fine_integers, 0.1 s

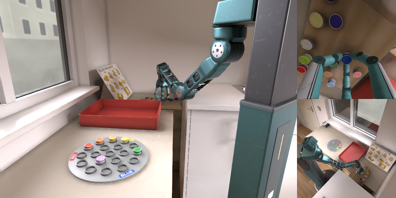R 624 -101 863, 1 0 -100, -76 65 0, 25, tips 0 -21 152, 18 10 153, -18 10 152. Base. Camera -394 735 1239, 79 -55 -27, -58 -82 -1
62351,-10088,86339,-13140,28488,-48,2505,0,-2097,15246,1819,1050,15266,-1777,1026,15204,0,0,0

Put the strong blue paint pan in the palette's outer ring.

62005,-8606,89149,-13531,28399,-37,1023,0,-1276,14938,735,417,14734,-1050,568,14867,5,0,-4
